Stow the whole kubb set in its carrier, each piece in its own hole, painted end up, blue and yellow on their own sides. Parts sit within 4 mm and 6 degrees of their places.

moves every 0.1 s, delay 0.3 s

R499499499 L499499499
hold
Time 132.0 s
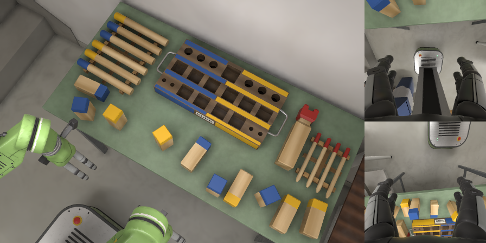C572 R476746251500600500419500558126t518426647i518574647m482574647r482426647e419703204 L411746302500600500581500442126t518574647i518426647m482426647r482574647e345698265

Re501506501 Le500499500
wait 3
L499500500
hold
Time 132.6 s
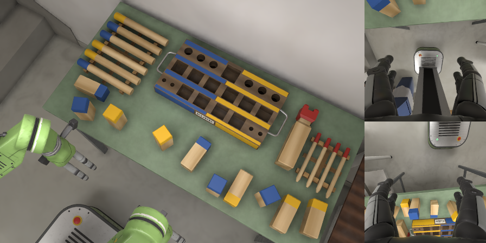C572 R476746251500600500419500558126t518426647i518574647m482574647r482426647e419705204 L411746302500600500581500442126t518574647i518426647m482426647r482574647e345698265

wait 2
B502498500
B506494501
R500500500 B513489502
B519483503
B526478504
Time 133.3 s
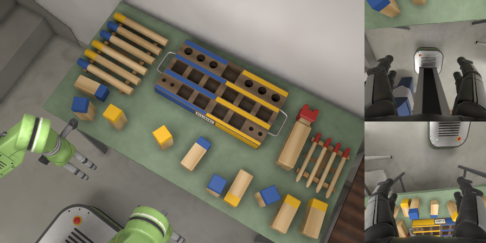C572 R476746251500600500419500558126t518426647i518574647m482574647r482426647e419705204 L411746302500600500581500442126t518574647i518426647m482426647r482574647e345698265

B531473504
B536468505
B540464506
L501500499 B545461507
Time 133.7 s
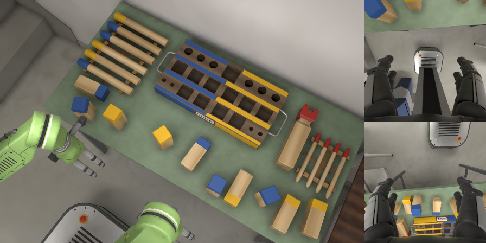C572 R486745255500600500418500557126t518426647i518574647m482574647r482426647e433705208 L421745305500600500582500443126t518574647i518426647m482426647r482574647e359698268

B548458507
B551455507
B553453508
B555452508
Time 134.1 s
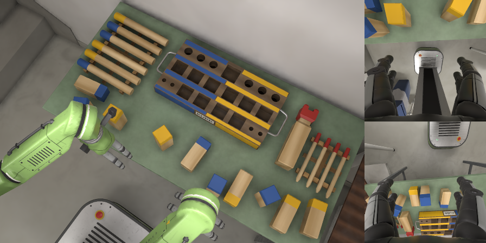C572 R506745261500600500417500556126t518426647i518574647m482574647r482426647e451705213 L439746311500600500583500444126t518574647i518426647m482426647r482574647e375698272

B555451508
B555451508
B555452508
B553454508
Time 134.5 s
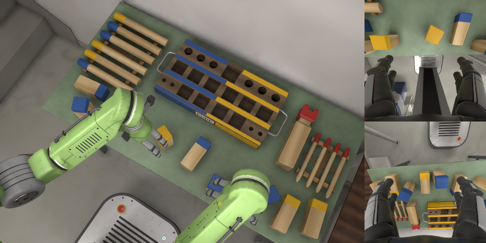C572 R533746271500600500416500554126t518426647i518574647m482574647r482426647e479705222 L466746319500600500584500446126t518574647i518426647m482426647r482574647e402698279

B551456507
B548458507
B545460507
B540464506
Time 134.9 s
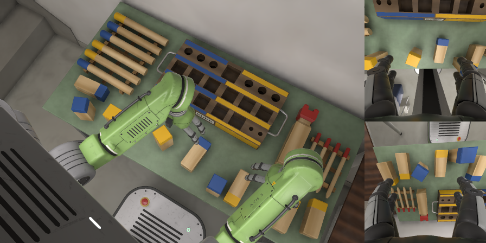C572 R562746282500600500415500552126t518426647i518574647m482574647r482426647e509705231 L494746329500600500585500448126t518574647i518426647m482426647r482574647e431698287

B536469505
B530473504
B525478504
B519483503
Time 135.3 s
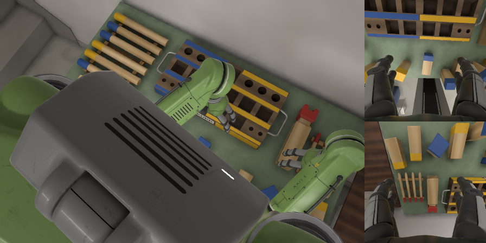C572 R588746293500600500414500550126t518426647i518574647m482574647r482426647e538705241 L519746338500600500586500450126t518574647i518426647m482426647r482574647e458698295

B513489502
B507494501
hold
hold
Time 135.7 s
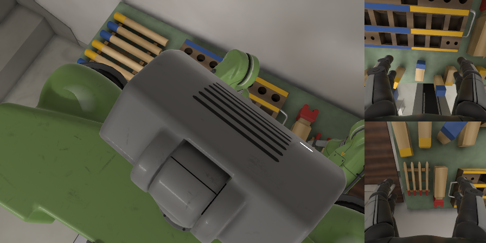C572 R599746298500600500413500549126t518426647i518574647m482574647r482426647e547705245 L529746342500600500587500451126t518574647i518426647m482426647r482574647e467698298

hold
hold
hold
L500501499499500501500t500499500i500501500m500501500r500499500
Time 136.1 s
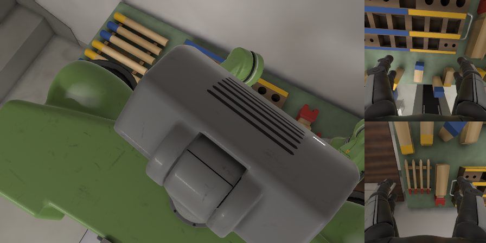C572 R601746299500600500413500549126t518426647i518574647m482574647r482426647e549705246 L531746343500600500587500451126t518574647i518426647m482426647r482574647e469698299

L495508495496501503500t500494500i500506500m500506500r500494500
L490516490492502505500t500488500i500512500m500512500r500488500
L483525484488503508500t500489500i500511500m500511500r500489500
L478531479484504511500t500491500i500511500m500511500r500489500
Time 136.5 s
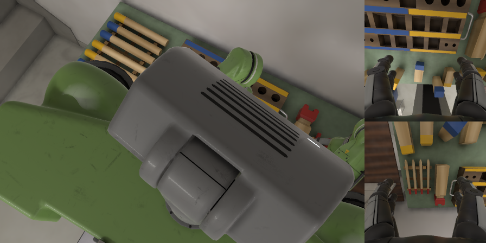C572 R601746299500600500413500549126t518426647i518574647m482574647r482426647e549705246 L531746343499600499587500451126t518573647i518427647m482427647r482573647e470697299

L473537474480506513500t500494500i500511500m500511500r500489500
L471539472478506514500t500495500i500511500m500511500r500489500
L474539476482504511500t500495500i500511500m500511500r500489500
L481537482489503507500t500493500i500511500m500511500r500489500
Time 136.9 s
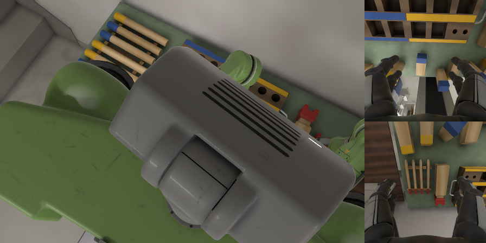C572 R601746299500600500413500549126t518426647i518574647m482574647r482426647e549705246 L523758335485597480584501446102t518559647i518441647m482441647r482559647e472697301

L488531488495502503500t500492500i500511500m500511500r500489500
L493524493t500492500i500505500m500504500r500496500
L497513497t500491500i500505500m500505500r500495500
Lt500491500m500503500r500497500
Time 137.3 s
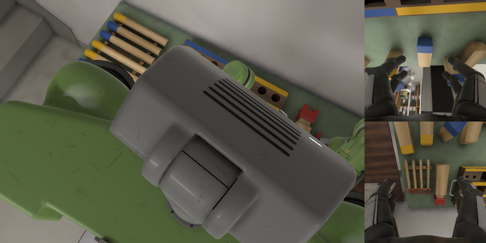C572 R601746299500600500413500549126t518426647i518574647m482574647r482426647e549705246 L513774325470587460580500441080t518552647i518455647m482455647r482545647e474701303

Lt500500499i500506499m500506499r500494499
Lt500492499i500518497m500518497r500482497
Lt500497500i500503500m500503500r500497500
Li500495501m500495501r500505501
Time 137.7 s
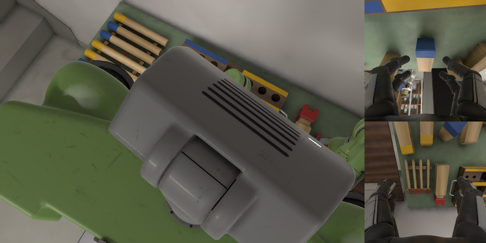C572 R601746299500600500413500549126t518426647i518574647m482574647r482426647e549705246 L512778324470586460580500440065t518542647i518461647m482460647r482540647e474703303

Lt500501500i500490501
L499499499t500501500
hold
hold
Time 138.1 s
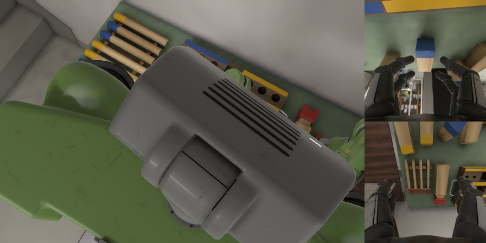C572 R601746299500600500413500549126t518426647i518574647m482574647r482426647e549705246 L512778324470587460580500440054t518538647i518467646m482467646r482533646e473703303

L499500499
hold
L498503498
L498510497
L497517497500499500500
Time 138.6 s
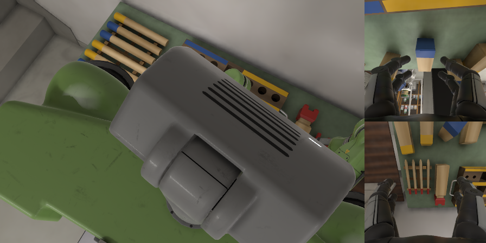C572 R601746299500600500413500549126t518426647i518574647m482574647r482426647e549705246 L512778324470587460580500440061t518538647i518461646m482462647r482538647e473703303

L496523496
L496524496
L496522496
L497518496
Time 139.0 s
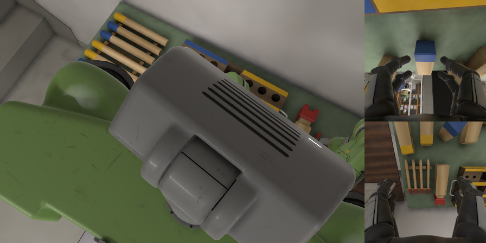C572 R601746299500600500413500549126t518426647i518574647m482574647r482426647e549705246 L511785323470586459581500441061t518538647i518461646m482462647r482538647e473706303

L498513497
L498508498
hold
hold
